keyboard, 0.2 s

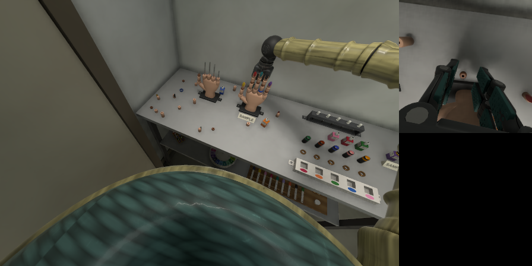R 310 540 648, -3 100 -5, 80 -1 -59, 35. Camera 1368, 0 83 56, 100 0 0

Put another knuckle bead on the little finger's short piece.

> f6
